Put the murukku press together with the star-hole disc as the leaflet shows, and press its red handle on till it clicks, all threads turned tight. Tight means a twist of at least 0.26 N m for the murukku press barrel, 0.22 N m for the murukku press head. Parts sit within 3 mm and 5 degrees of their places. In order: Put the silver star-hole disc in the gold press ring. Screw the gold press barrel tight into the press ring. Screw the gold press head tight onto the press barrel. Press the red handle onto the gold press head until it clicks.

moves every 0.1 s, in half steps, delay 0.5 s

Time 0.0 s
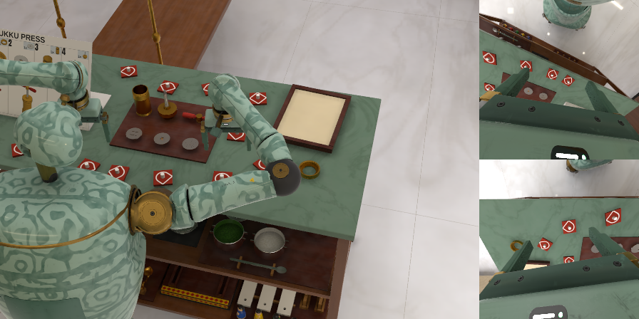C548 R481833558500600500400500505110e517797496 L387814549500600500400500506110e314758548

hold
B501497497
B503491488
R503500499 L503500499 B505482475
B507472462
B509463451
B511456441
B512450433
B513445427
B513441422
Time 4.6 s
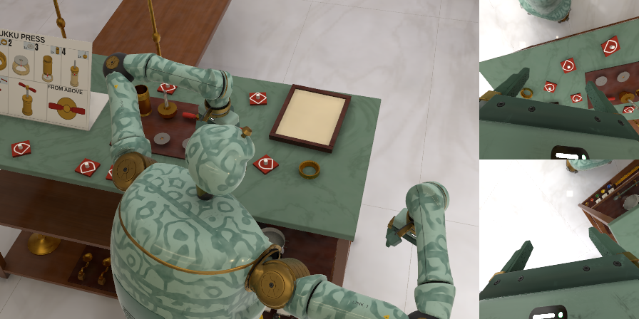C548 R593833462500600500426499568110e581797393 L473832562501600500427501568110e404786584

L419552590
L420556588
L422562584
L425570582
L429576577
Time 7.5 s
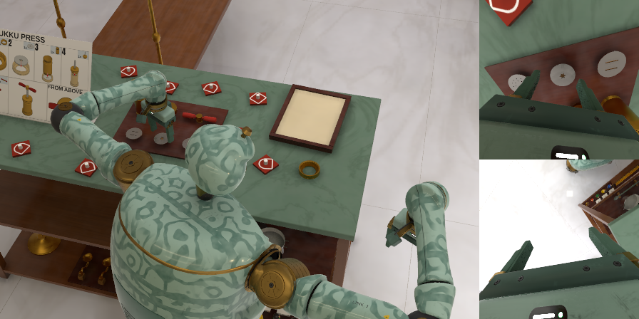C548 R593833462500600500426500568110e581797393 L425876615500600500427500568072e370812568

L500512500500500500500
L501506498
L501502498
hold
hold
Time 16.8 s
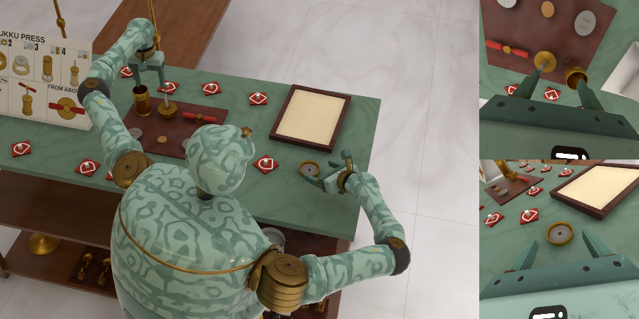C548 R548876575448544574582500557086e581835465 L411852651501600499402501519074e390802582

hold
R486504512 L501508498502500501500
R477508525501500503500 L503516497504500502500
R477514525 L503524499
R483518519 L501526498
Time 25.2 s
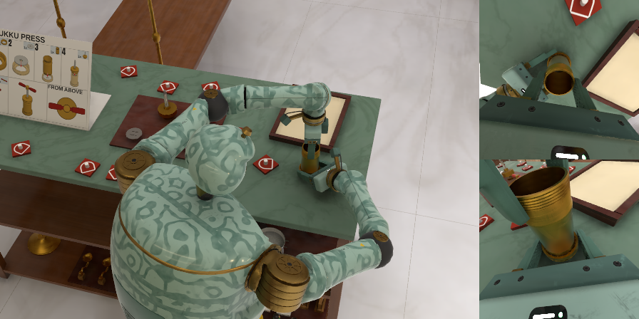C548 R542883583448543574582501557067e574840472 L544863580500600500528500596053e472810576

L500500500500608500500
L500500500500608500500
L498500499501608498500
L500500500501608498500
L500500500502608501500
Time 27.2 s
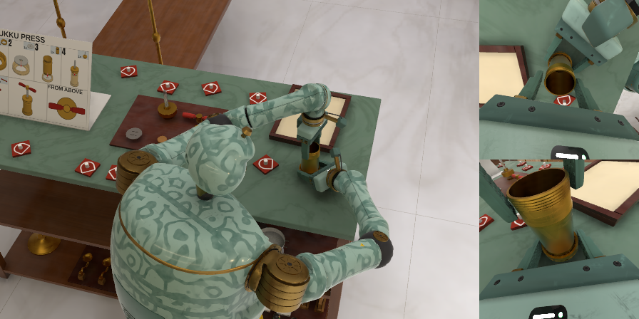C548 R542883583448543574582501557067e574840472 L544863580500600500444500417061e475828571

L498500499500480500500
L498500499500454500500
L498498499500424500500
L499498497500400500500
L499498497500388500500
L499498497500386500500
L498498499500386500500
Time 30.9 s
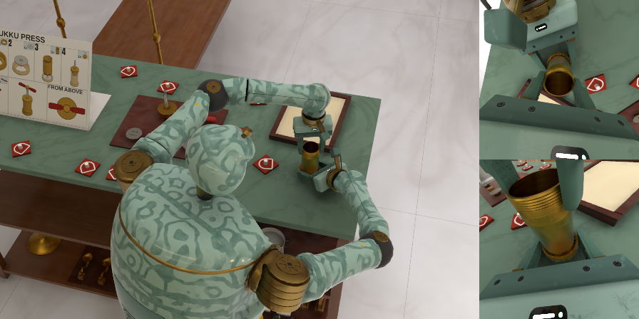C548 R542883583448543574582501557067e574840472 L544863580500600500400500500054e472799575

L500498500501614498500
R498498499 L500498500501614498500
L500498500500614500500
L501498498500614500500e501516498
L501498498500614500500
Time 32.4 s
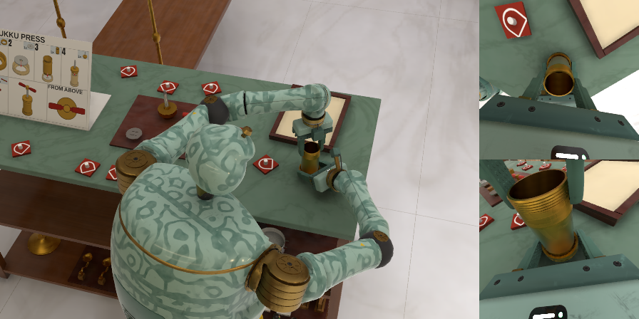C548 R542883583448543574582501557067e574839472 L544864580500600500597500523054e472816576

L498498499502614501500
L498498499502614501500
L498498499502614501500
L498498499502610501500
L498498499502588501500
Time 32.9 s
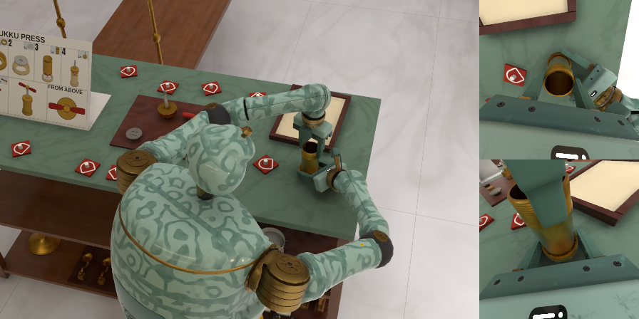C548 R542883583448543574582500557067e574839472 L544864580500600500561500421054e473823574

L498498499502562501510
L497498501502536501508
L500498500500518500500
hold
L499500497500502500500
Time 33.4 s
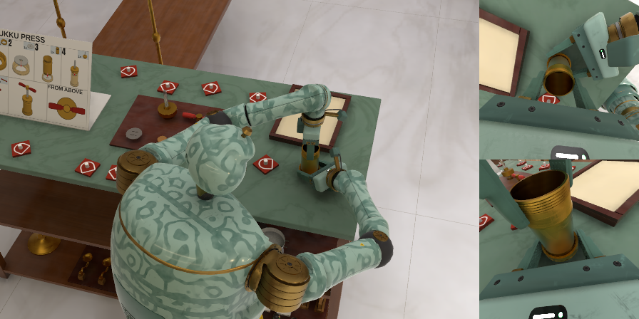C548 R542883583448543574582500557067e574839472 L544864580500600500465500406054e474827571

hold
L498498499
hold
hold
hold
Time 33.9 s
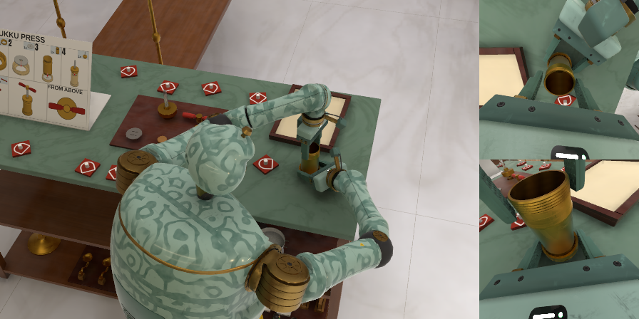C548 R542883583448543574582501557067e574840473 L544864580500600500444500417062e475828571

hold
hold
L499498497
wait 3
L498500499500478500500
L498500499500454500500
L499498497500424500500
L499498497500400500500
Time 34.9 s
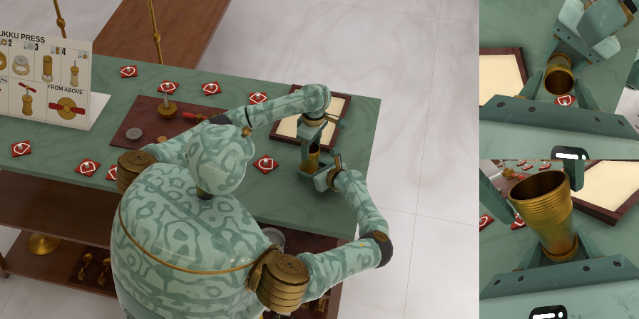C548 R542883583448543574582501557067e574840472 L544864580500600500444500417062e474828571

L499498497500388500500
L500498500501386498500
L500498500501386498500
L499498497500386500500
L499498497498386499500
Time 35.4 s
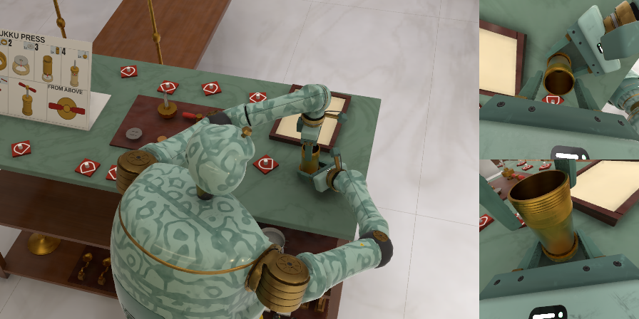C548 R542883583448543574582501557067e574840472 L544864580500600500492500400062e474825572

L498498499500386500500
L498498499500386500500
L498498499500386500500
L498498499500386500500
L499498497500386500500
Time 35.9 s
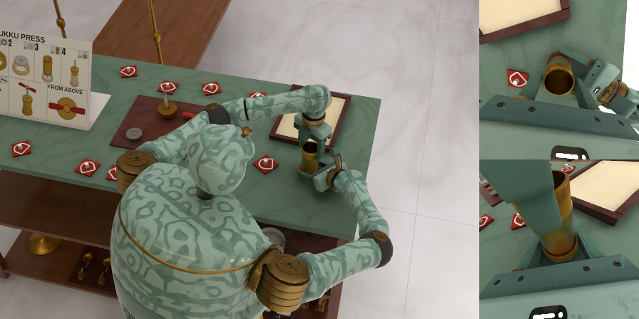C548 R542883583448543574582501557067e574840473 L544864580500600500582500442062e472820574

L501498498500386500500
L500498500500386500500
L498498499500388500500
L498498499500386500500
L498498499501386498500
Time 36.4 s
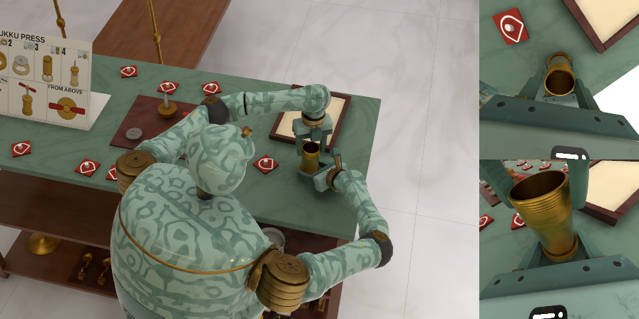C548 R542883583448543574582501557067e574840472 L544864580500600500591500541062e472815576

L499498497501386498500
L498498499498386499500e500470500
L499498497498386499500
L498498499500386500500
L499498497500386500500
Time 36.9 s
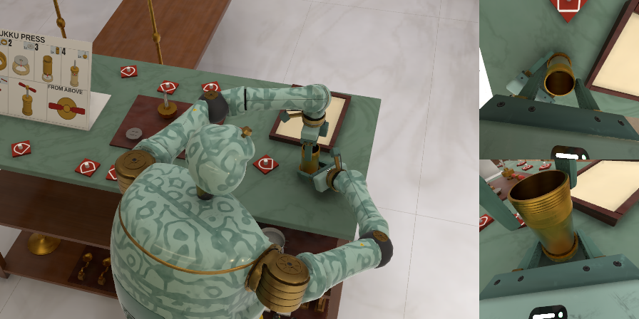C548 R542883583448543574582501557067e574840472 L544864580500600500510500599062e471810576

L500498500500386500500
L498498499500390500500
L498498499500412500500
L499498497498438499500
L501498498500464500500
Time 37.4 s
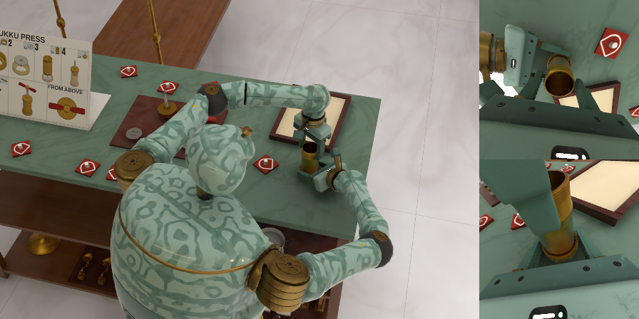C548 R542883583448543574582501557067e574840472 L544864580500600500419500559062e471803576

L501498498500486500486
L498498499500516500500
L498498499500544500500
L498500499500576500500
L498500499500600500493
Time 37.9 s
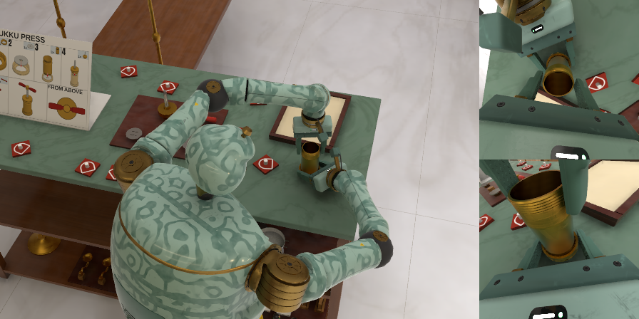C548 R542883583448543574582501557067e574840472 L544864580500600500400500494062e472799575

L498498499500612500504e496518505
L500498500500614500500
L500498500500614500500
L501498498500614500500
L501498498498614499500
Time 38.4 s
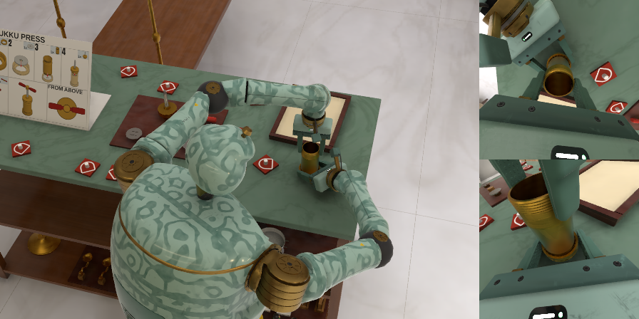C548 R542883583448543574582501557067e574840472 L544864580500600500408500540054e472802575

L501498498498614499500
L499498497498614499500
L500498496498614499500
L500498496498614499500
L500498496500614500500e501516498
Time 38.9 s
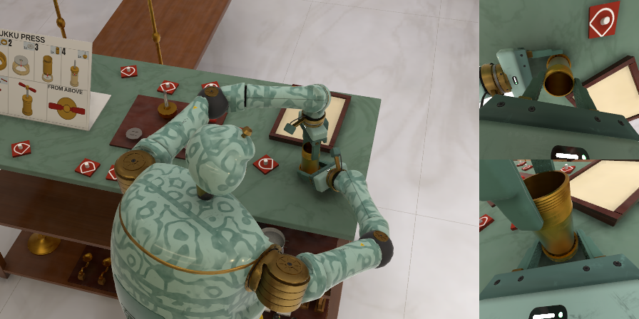C548 R542883583448543574582501557067e574840472 L544864580499600500488499599054e471808576

L500498496500614500500
L500498496500614500500
L500498496499614502500
L500498496499614502500
L499498497497614501500
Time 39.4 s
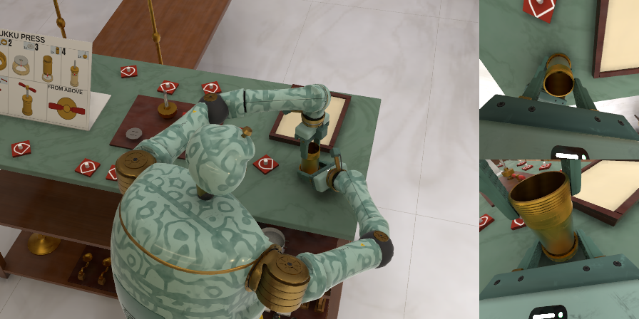C548 R542883583448543574582500557067e574839472 L544864580500600501580499560054e471814576

L499498497500614500500
L497498497500614500500
L497498497500614500500
L499498497499614502500
L499498497499616502500
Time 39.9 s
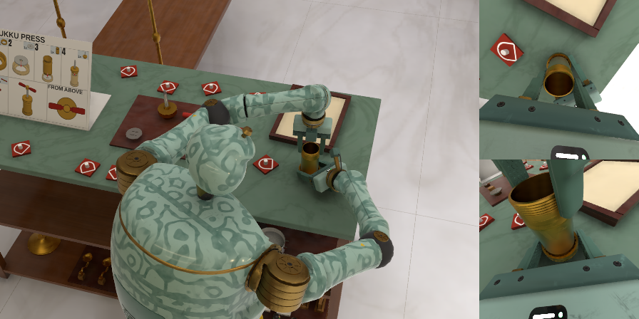C548 R541883583448543574582500558067e574839472 L544864580500600500592500462054e472820575

L499498497502614501500
L498498499502610501500
L498498499500588500500
L498498499500562500510
L498498499502538501508
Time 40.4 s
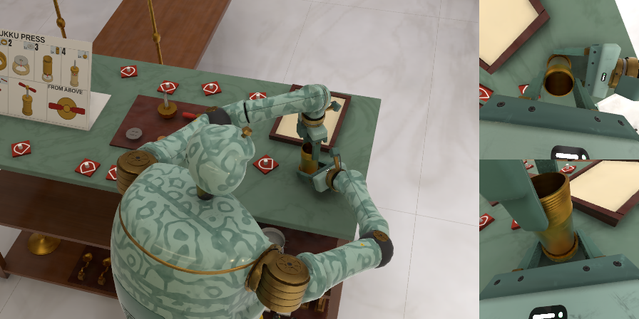C548 R541883583448543574582501558067e574839472 L544864580500600500514500401054e473825573

L498498499502518501500
L499498497500506500500
hold
hold
L500500500
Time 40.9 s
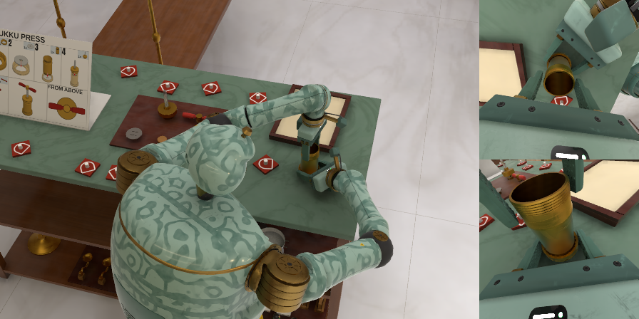C548 R541883583448543574582501557067e574840473 L544864580500600500446500416062e474828571

hold
hold
hold
L499498497500480500500
L498498499500454500500
L498498499501424498500
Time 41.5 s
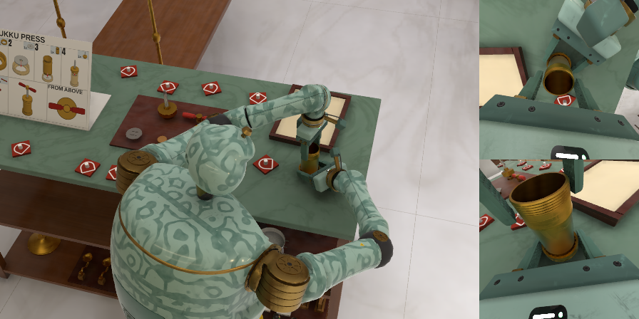C548 R542883583448543574582501557067e574840473 L544864580500600500444500417062e474828571

L498500499501400498500
L499500497500388500500
L500498500500386500500
L501498498500386500500
L499498497498388499500
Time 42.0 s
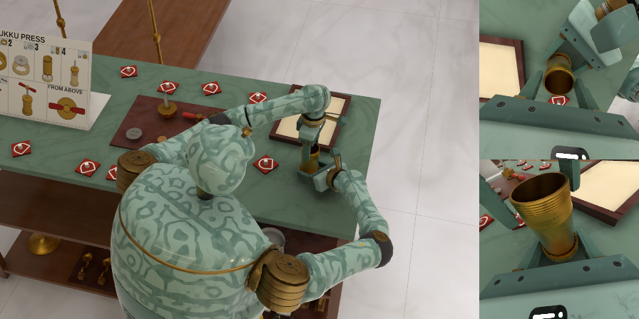C548 R542883583448543574582501557067e574840472 L544864580500600500472500404062e474827572

L498498499498386499500
L500498500500386500500
L499498497500386500500
L499498497500386500500
L498498499500386500500
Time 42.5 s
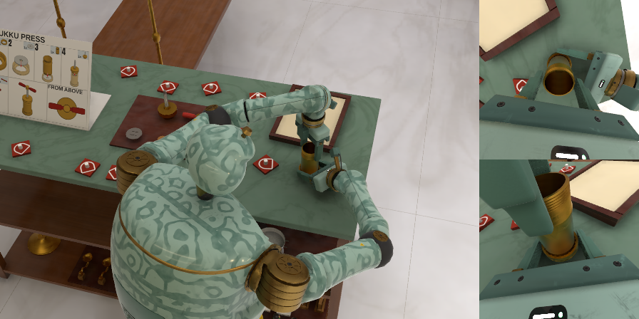C548 R542883583448543574582501557067e574840472 L544864580500600500567500426062e472822574

L500498500500386500500
L498498499500386500500
L498498499500392500500
L498498499500412500500
L500498500500438500500
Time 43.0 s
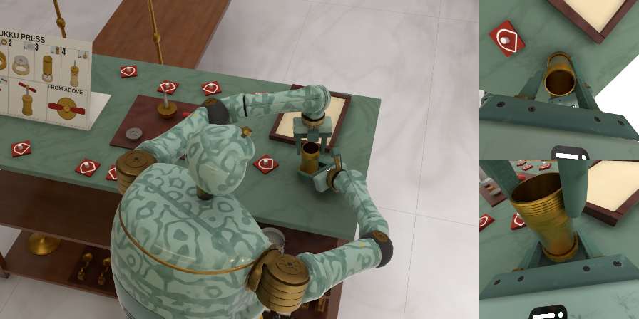C548 R542883583448543574582501557067e574840472 L544864580500600500598500521062e471817576

L500498500500464500500
L499498497500486500486
L499498497500512500500
L498498499500538500500
L499500497500568500500
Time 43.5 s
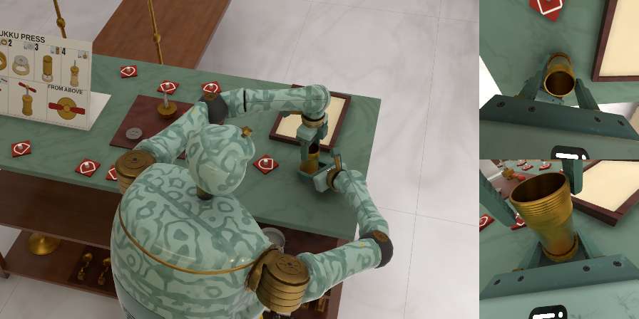C548 R542883583448543574582501557067e574840472 L544864580500600500552500585062e471813576

L499500497500590500500
L499500497500600500494
L499500497500602500500
L499500497500602500500
L499498497500602500500
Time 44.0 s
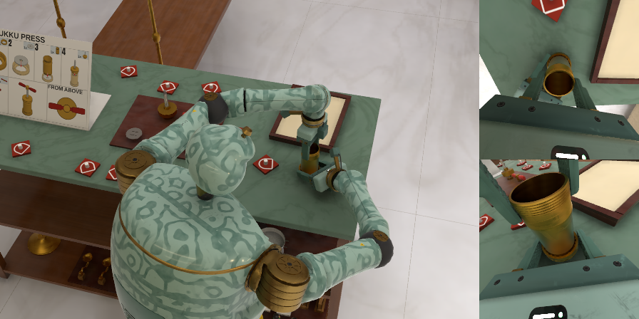C548 R542883583448543574582501557067e574839472 L544864580500600501564500577054e471813576

L499498497500604500500
L499498497500602500500
L499498497499602502500
L499498497499602502500
L499498497500602500500
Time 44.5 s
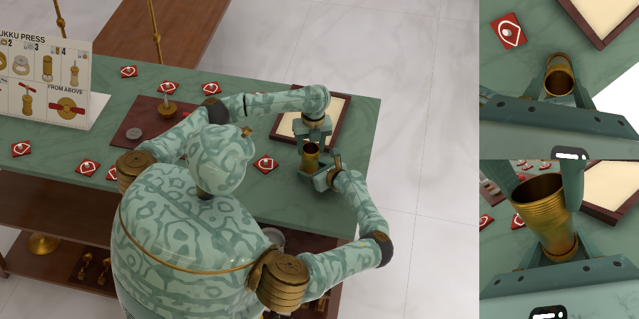C548 R542883583448543574582500557067e574839472 L544864580500600501600500496054e472819575

L498498499500602500500
L498498499500604500500
L498498499500600500500
L498498499500580500500
L498498499500556500500
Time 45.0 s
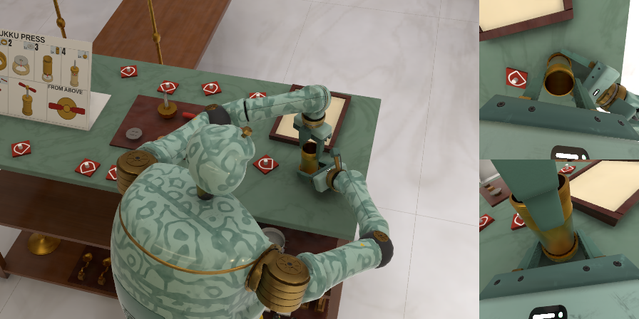C548 R542883583448543574582500557067e574840472 L544864580500600500557500418054e473823574

L499498497500534500500
L499498497502520501500
hold
hold
hold
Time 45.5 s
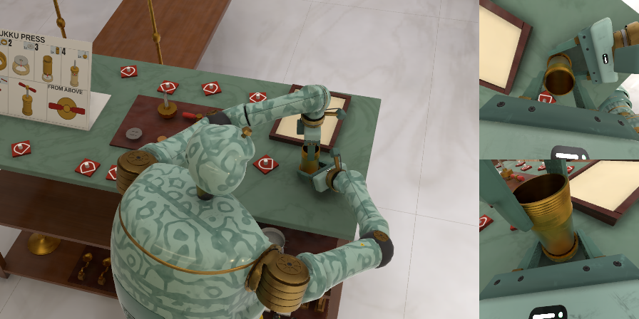C548 R542883584449543575583501556067e574839472 L544865580501600500485500401054e473827572

L499500497500504500510
L499500497500508500508
L498498499
L498492499500500500500
L498480499500492500500
L495466502500480500500
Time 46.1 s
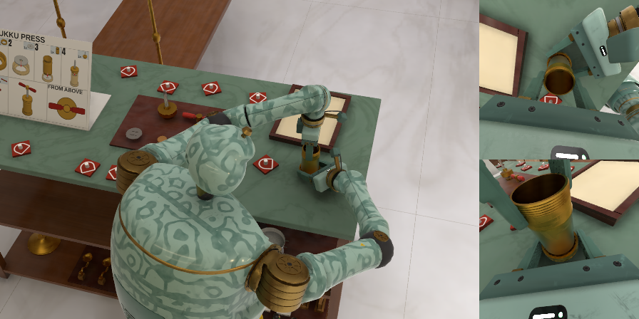C548 R542883583449543574583501556067e574839472 L544864580500600500477500403054e474827572

L475454513500462500500
L449450529500448500500
L416458545500440500500
L393470560500434500524
L380480565497432501500
